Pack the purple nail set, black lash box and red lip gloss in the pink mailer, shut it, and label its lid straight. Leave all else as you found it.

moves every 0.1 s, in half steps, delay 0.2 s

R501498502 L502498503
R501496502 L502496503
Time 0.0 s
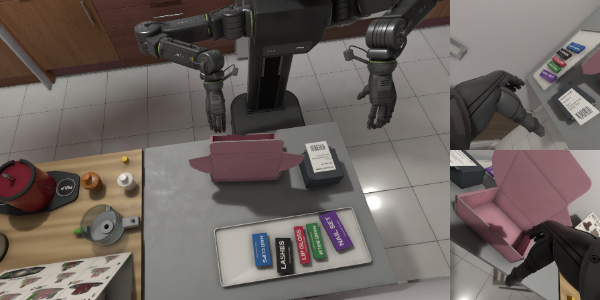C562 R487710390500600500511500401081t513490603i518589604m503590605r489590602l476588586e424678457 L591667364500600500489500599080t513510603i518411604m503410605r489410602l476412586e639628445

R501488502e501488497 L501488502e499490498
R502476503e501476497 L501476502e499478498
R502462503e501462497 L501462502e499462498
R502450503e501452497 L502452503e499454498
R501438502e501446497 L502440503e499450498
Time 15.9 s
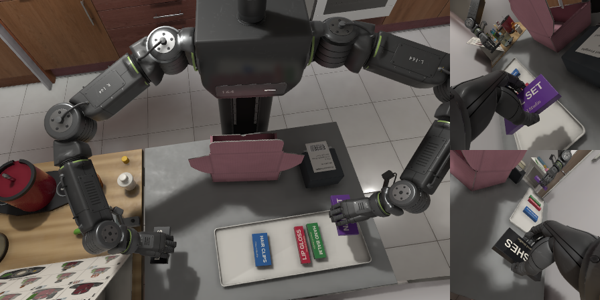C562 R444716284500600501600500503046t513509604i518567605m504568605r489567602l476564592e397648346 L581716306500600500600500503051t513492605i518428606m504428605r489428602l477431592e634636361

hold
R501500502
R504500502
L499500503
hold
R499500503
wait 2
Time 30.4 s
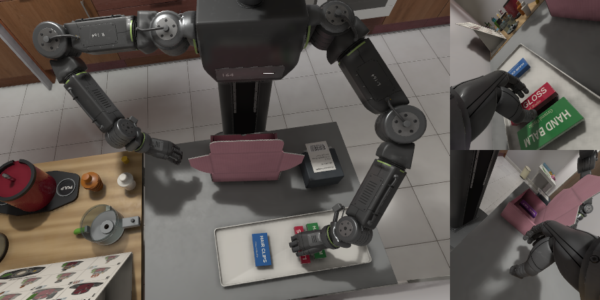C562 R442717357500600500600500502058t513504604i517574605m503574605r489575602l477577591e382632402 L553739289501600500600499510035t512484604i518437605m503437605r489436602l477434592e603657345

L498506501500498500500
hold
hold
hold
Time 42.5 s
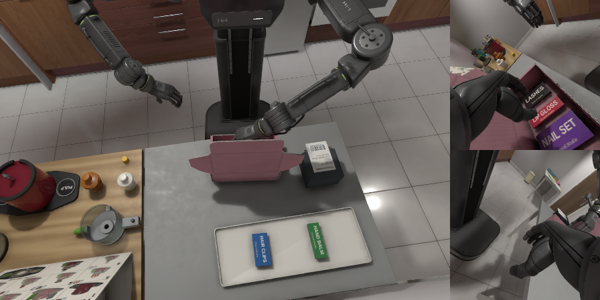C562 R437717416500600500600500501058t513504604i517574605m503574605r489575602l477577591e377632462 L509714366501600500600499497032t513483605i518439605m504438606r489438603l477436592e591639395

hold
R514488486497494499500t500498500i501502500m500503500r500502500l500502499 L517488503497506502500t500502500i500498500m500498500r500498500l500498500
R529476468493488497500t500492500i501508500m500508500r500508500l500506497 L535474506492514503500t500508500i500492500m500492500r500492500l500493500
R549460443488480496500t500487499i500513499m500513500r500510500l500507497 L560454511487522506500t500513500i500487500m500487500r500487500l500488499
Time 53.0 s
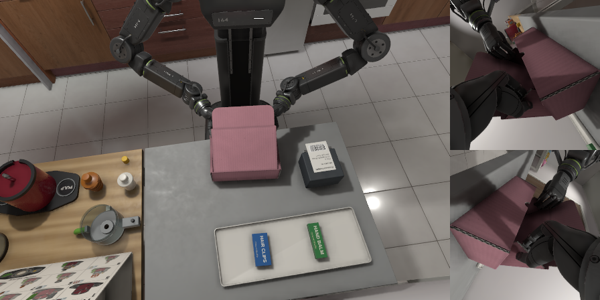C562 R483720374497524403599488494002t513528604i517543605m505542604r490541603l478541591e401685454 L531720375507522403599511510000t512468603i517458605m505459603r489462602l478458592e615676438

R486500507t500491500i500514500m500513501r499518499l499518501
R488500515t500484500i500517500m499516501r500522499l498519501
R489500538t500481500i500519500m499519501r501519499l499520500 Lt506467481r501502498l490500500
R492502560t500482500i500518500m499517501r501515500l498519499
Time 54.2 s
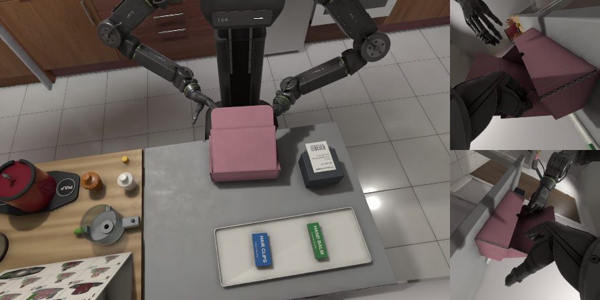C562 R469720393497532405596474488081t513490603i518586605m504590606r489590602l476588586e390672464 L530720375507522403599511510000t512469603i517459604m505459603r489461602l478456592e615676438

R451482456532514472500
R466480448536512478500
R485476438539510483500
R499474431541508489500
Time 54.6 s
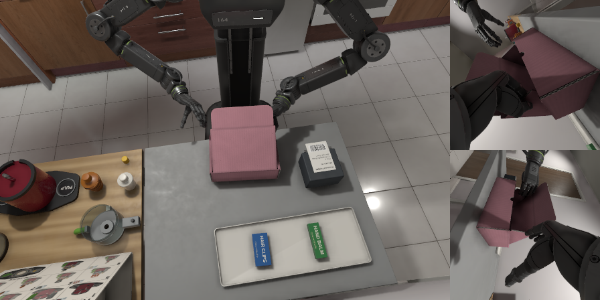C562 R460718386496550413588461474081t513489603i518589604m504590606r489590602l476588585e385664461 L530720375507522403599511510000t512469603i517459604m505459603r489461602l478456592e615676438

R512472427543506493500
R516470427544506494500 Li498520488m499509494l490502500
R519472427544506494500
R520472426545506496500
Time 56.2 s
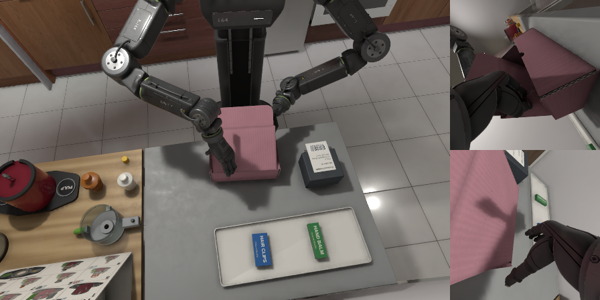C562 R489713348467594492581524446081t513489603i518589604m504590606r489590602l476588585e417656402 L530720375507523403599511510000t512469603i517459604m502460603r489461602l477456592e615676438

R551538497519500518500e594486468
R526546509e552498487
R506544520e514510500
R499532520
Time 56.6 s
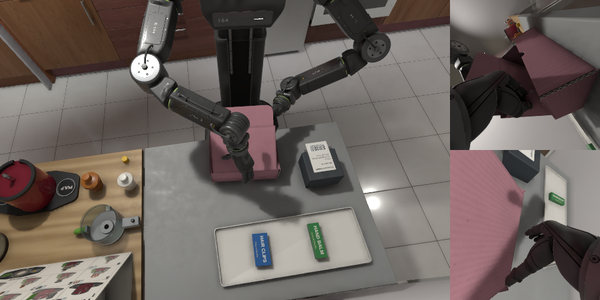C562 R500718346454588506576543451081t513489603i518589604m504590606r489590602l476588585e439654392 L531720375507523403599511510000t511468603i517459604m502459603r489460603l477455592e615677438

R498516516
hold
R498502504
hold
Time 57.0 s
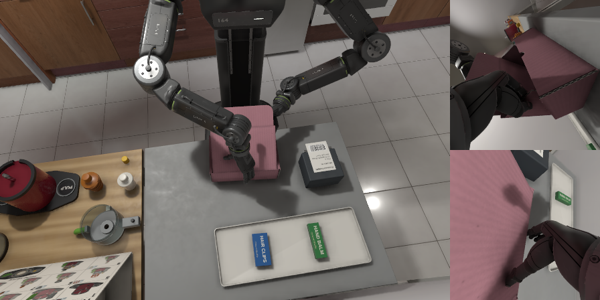C562 R501723348453588506576544451081t512489603i518589604m504590606r489590602l476588585e441656392 L531720375507523403599511510000t511468603i517459604m502459603r489460603l477456592e615676438

hold
L503500501t504481492i499511494m501504497r501503498l496502500
L506500501t500498500i500501500m500501500r500501500l499500500
L508500502t500501500i500499500m500499500r500499500l500499500
L510500501t500501499i500498500m500498500r500499500
L510500501t501500499i500497500m500498500r500498500l500497500
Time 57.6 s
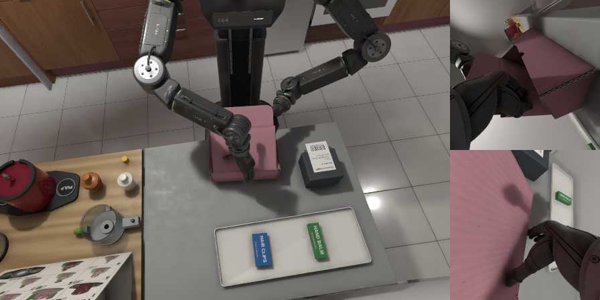C562 R501723348453588507576544451081t512489603i517589604m504590606r489590602l476588585e441656392 L531720376507523403599511510000t511470604i518459604m502459603r489460603l476456592e615676438

L511500502t501501499i500496500m500497500r500498500l500497500
Rt502501501i501501500 L509498503t502506500i500489501m499490501r500491499l499488499
R497500502500500500500 L511498502t502511501i500485501m500486502r501480499l500486500
R497500499506500501500 L509500503t501508501m501487502r502484498l500490500
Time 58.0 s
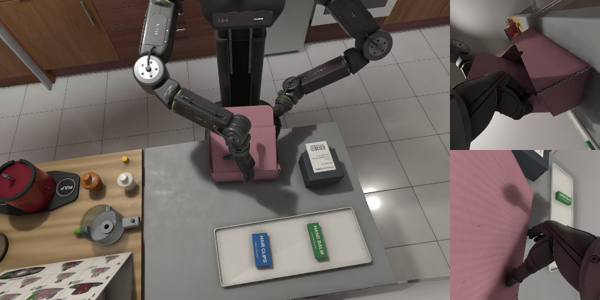C562 R501723348453588507576544451081t512489603i517589604m504590606r489590602l476588585e441656392 L533720376507523403599511510005t511473603i518455604m502455603r488455604l477452592e617675439

R499498498511500502500 L508500509m501492501l500493500
R499498496517500503500 L504500528i500497500r500498499
R499496496518498502500 L502498549m501498500r500501500
R498496494521498503500 L496496565501498504500l500499500
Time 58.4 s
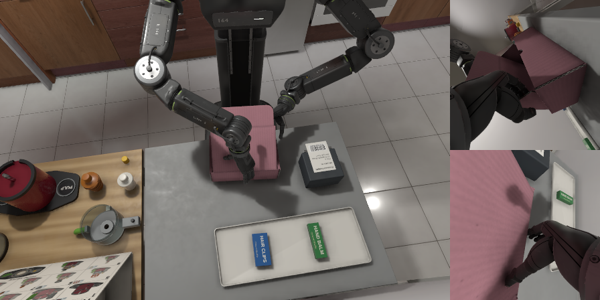C562 R501723348452587510575547453081t513489603i518590604m504590606r489590602l476588585e443656392 L535720376507523403599511510028t512482604i518441605m503441605r490438602l477439592e618674440

R498494494520498501500i500499500e536492493 L491492569499496510500
R498496494518498502500 L482486560500494522500
R498496494516498502500e534486494 L472478548501492533500
Rt499501500 L465472533501490540500
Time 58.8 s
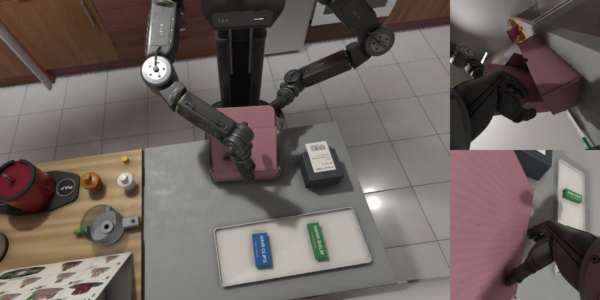C562 R501723347451585520575553460081t514489603i518589604m504590606r489590602l476588585e447655391 L535719386508523403599513511029t512482604i518440605m504440605r490439602l476438592e619675444

R499498498506498501500t499500500 L462466523500490543500
R498498501t499499500 L461462514500490543500e473530496
L462460508500490543500
L462458501500490543500
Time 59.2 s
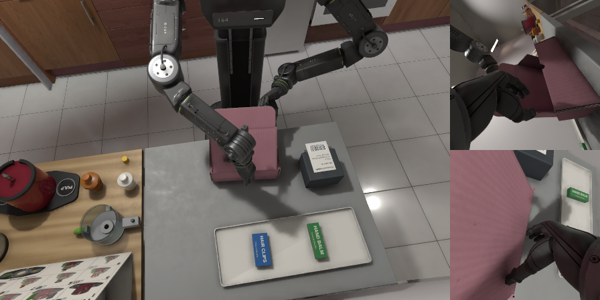C562 R501723346450583525575556465081t513490603i518589604m504590606r489590602l476588585e452653390 L530715392507525404592535516029t512482604i518440605m504440605r490439602l477438592e616679447

L461456499500490543500
L461456499500490543500
L461456499500490543500
R499498503 L461456499500490543500e455542518
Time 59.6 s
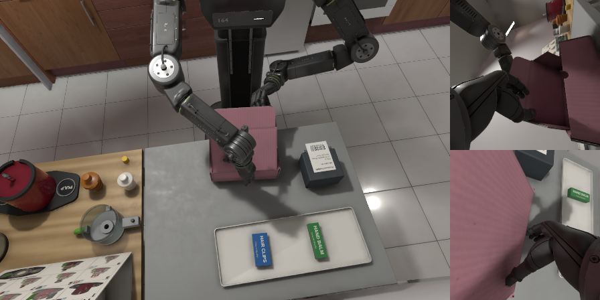C562 R501722346449582526575557465081t513489603i518589604m504590606r489590602l476588585e452653390 L522707393506528404577560522029t512482604i518440605m504440605r490439602l477438592e609686446

L460454498503490544500e449546532
L457450497504488543500e441548534
L453440495504488543500e430550535
L446428491508486540500e413552532
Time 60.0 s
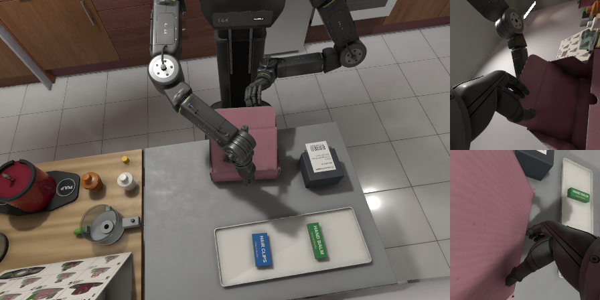C562 R501722346450582526575557465081t513489603i518589604m504590606r489590602l476588585e452653390 L515699392504531405556578528029t512482604i518440605m504440605r490439602l477438592e600694450

L440418485512486540500e394552532
L442414474516486535500e381546524
L449420464517488532500e385534507
L466440460512490526500
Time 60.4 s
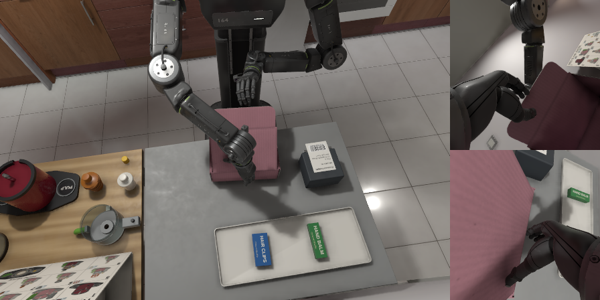C562 R501722346449582526575557465081t513489603i518589604m504590606r489590602l476588585e452653390 L507689390504536407535587535029t512482604i518440605m504440605r490439602l477438592e588701455

L478460464508494519500
L490480478
hold
L500498500501500502500
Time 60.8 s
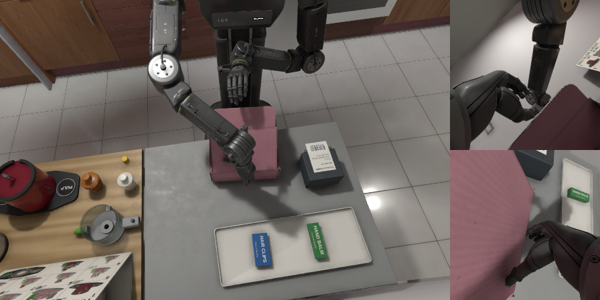C562 R501722346450582526575557465081t513489603i518589604m504590606r489590602l476588585e452653390 L500677383503545411517588545029t512482604i518440605m504440605r490439602l477438592e570706454

hold
L501500502500500500500
L501502504
R497498502497500499500 L498512518493498500500
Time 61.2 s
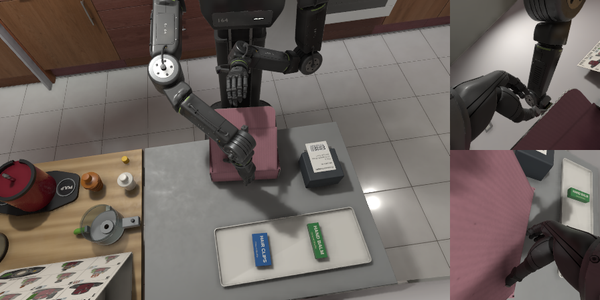C562 R501722346450582526575557465081t513489603i518589604m504590606r489590602l476588585e452653390 L500677382503546411516588546029t512482604i518440605m504440605r490439602l477438592e569706454

R497498502494500499500 L495524532487498502500
L494534531484498501500
L496536515487498502500
L499540491
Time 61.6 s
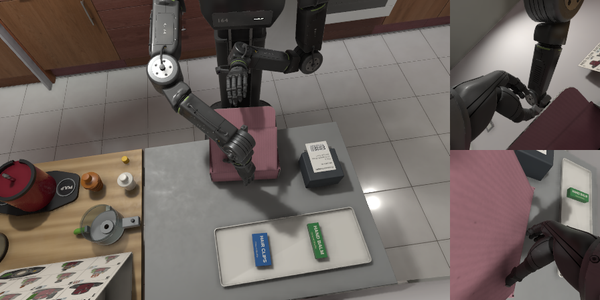C562 R500722346450583524575556464081t513489603i518589604m504590606r489590602l476588585e450653390 L499679385503541409515590541029t512482604i518440605m504440605r490439602l477438592e571706457

L501540473
L502538467
L503532472
L501520483
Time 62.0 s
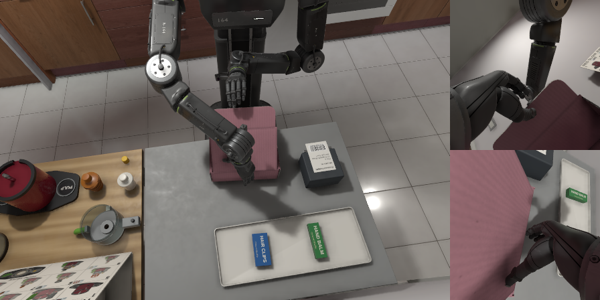C562 R500722346450583524575555464081t513489603i518589604m504590606r489590602l476588585e450653390 L499685384504537407514592537029t512482604i518440605m504440605r490439602l477438592e572706456

hold
hold
hold
hold
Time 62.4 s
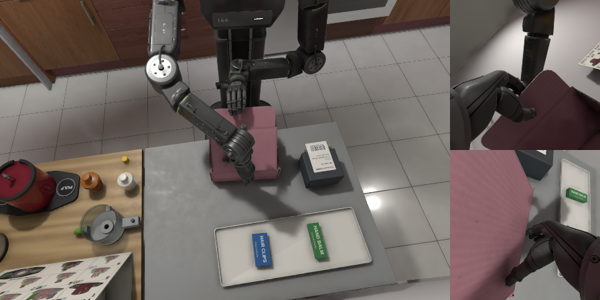C562 R500722346450583524575555464081t513489603i518589604m504590606r489590602l476588585e450653390 L499690380504537407514592537029t512482604i518440605m504440605r490439602l477438592e572706454

hold
hold
L499498503
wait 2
Lt500495500i500505500m500504500r500504500l500505500
hold
Li500505500m500504500r500504500l500505500
Lt500496500i500506500m500504500r500504500l500506500
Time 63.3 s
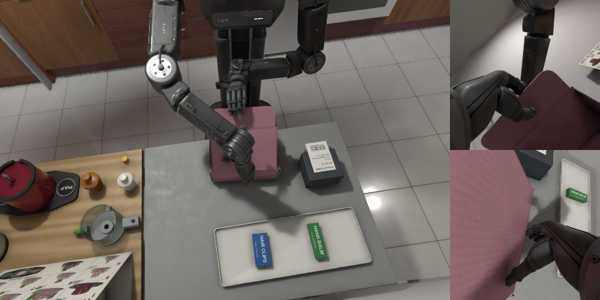C562 R500722346450583524575555464081t513489603i518589604m504590606r489590602l476588585e450653390 L499690380504537407514592538023t512479604i518444605m504443605r490442602l477441592e572706454

Li500505500m500504500r500504500l500506500
Lt500497500i500506500m500504500r500504500l500506500
Lt500496500i500506500m500504500r500504500l500506500
Lt500496500i500506500m500504500r500504500l500506500
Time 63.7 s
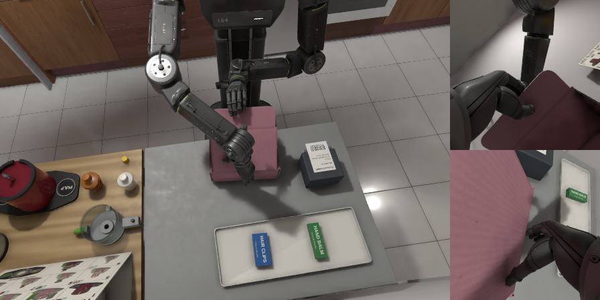C562 R500722346450583524575555464081t513489603i518589604m504590606r489590602l476588585e450653390 L499690380504537407514592538014t513475604i518450606m504447605r490447602l477448592e572706454

Lt500496500i500506500m500505500r500504500l500506500
Lt500496500i500503499m500505500r500504500
Lt500499500i500501499m500505500r500504500
Lt500500499i500501499m500505500r500504500
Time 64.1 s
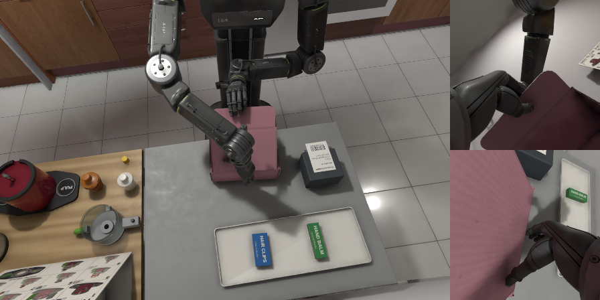C562 R500722346450583524575555464081t513489603i518589604m504590606r489590602l476588585e450653390 L499690380504537407514592538006t513472605i518454607m504452605r490451602l476454592e572706454

Lt500496499i500504499m499500500r500506500l500503500
L501500502t501484495i499511496m500501498r500508500l500505500
Lt503472489i498516493m500504497
Lt504466482i497519490m501507496
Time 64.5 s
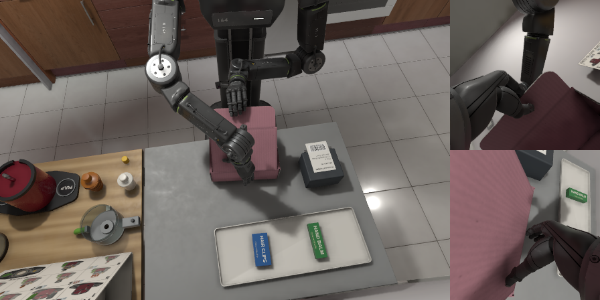C562 R500722346450583524575555464081t513489603i518589604m504590606r489590602l476588585e450653390 L499690380504538407514591538003t513472605i518457606m503456605r490458602l476458592e572706454

Lt504467483i497518491
Lm500503498r501504498l502502499
Lt503470484r501505497
hold
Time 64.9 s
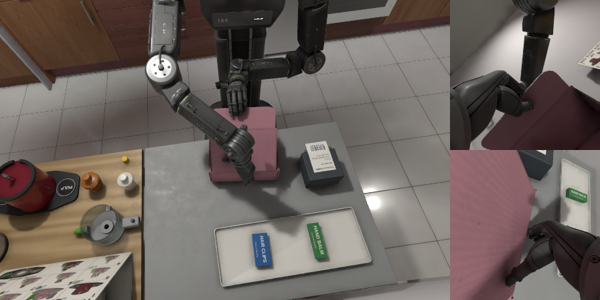C562 R500722346450583524575555464081t513489603i518589604m504590606r489590602l476588585e450653390 L499690380504538408514591538000t513469604i519458605m504459603r490460603l476460592e572706454

hold
hold
L499498503492500503500
L498498501484498506500
L500502500474498505500e496500498
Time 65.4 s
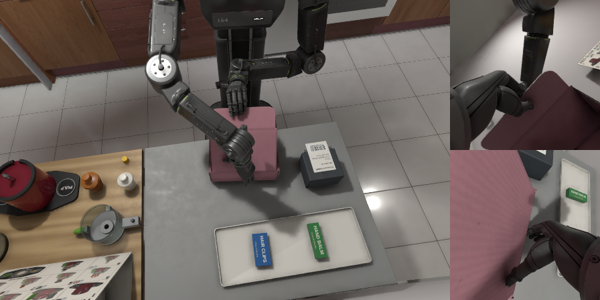C562 R500722346450583524575555464081t513489603i518589604m504590606r489590602l476588585e450653390 L499690380504537407514592538000t513469604i519458605m503459603r490461602l477460592e572706454

Re505492497 L500506500466498503500
R499500503503498501500 L500510500462500501500e497500492
R499498503e512488497 L500510500458500499500e494500492
R501498502504496502500e515492497 L500512500458500499500e488502496
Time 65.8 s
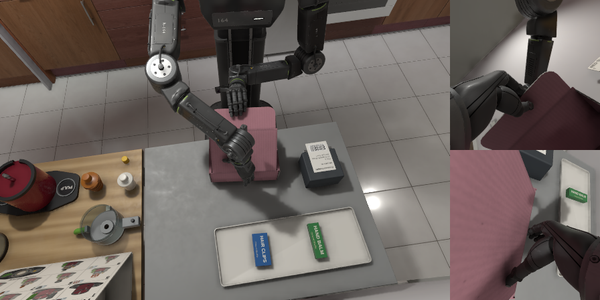C562 R500722346450583524575556464081t512490603i518589604m504590606r489590602l476588585e451652390 L499690380504521402511597522000t513470604i518459605m503459602r490461602l477460592e572705454

R500498500e513494498 L501516502463500498500e484502498
L501522502471500500500e483502499
L499528503e483502504
R499498503500498500500t502500500i501498500 L501532502e482504512
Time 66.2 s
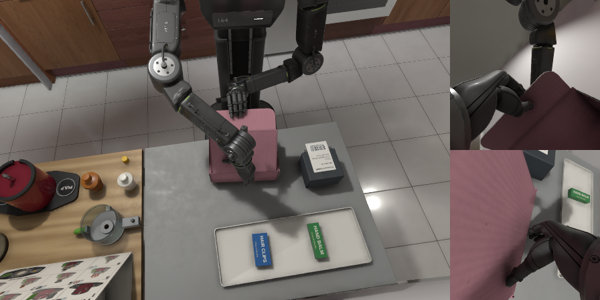C562 R500722346449582524575557466081t512490603i517590604m504590606r489590602l476588585e452651389 L499692380504502400512599502000t513470604i519459605m503459602r490461602l477460592e570706454

Rt501500500i501497501 L502536499e483504514
Ri501495502 L501538494e484504506
Rt501499500i501493503 L502536489e487502494
Ri502491503 L503528486500500500500t503472485i497520490m501504498l499501500
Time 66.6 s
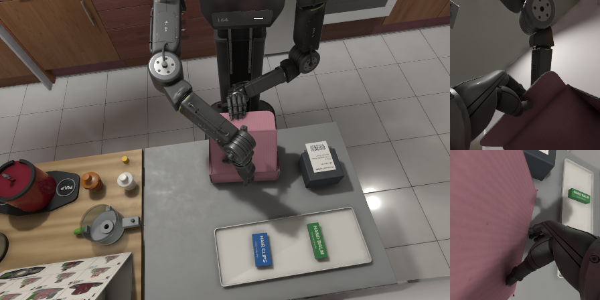C562 R500722346448582524575557467081t512490603i516591603m504590606r489590602l476588585e453651389 L499698381504496400512599497000t513468604i519457606m503458603r490460602l477461592e567706456

Ri502490503 L502518489
hold
Rt502499500i503490503
hold
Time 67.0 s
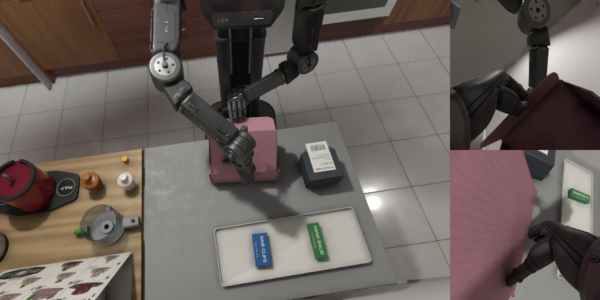C562 R500722346449582524575557467081t512489603i516589604m504590606r489590602l476588585e453651389 L499701380504495400512599496000t513468604i518457606m504458602r490461602l477461592e566707455

Ri503489503
Rt502500500 L501510497t501485494i499510496m500502499r501502499l500500499
Ri503488503 L501520502507500500500t500501500i501500500m500501500r500501500l500500499
R498498504502500499500t502500500 L501530504510500501500i500499500m500499500r500499500l500499500e491502518
R496498505502502499500t501500500 L501534502514500500500t500501500i500499500m500498500r500498500l500498501
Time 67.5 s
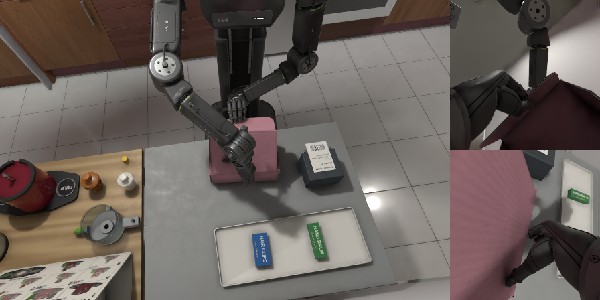C562 R501722346449582524575557467081t513489603i517588605m504590606r489590602l476588585e453651389 L499702380504496400512599496000t513469604i518456606m504457603r490460602l477461591e566707455

Rt499500500i503488502 L502534499522498500500t499500500i499499500m500498500r500497500l499497501
L502532496532498501500t499500499i499499500m500498500r500497500l499497501
R499500506500500500500 L504528495539500501500t499505499i500490499m500492501r499489500l498487501
R499498506 L505522497543500503500t499511499i499485497m500485501r499481499l499480501
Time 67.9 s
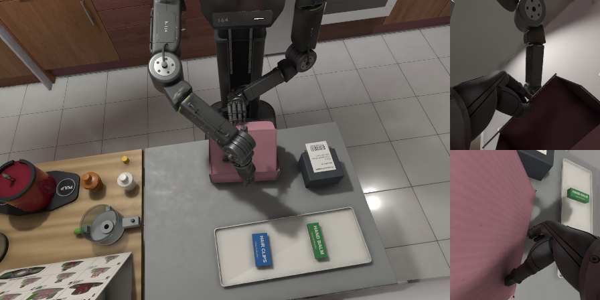C562 R500722346449583525575556466081t514489603i517586605m504590606r489590602l476588585e452651389 L499707380504504400512599504010t514474605i518451607m504452604r490457602l477459592e565707458

R499498506497500499500i503489503 L504518499543500503500t499517498i499480495m500483500r501481499l500478500
R497498507496500498500 L504514502542498501500t499519499i499478494m500478499r501483500l501479499
R497498507494500499500 L501514504539500501500t500510500i500488499m499478498r501488500
R498498508494500499500 L501512504536500500500t500503501i501498502m499483499l502493499
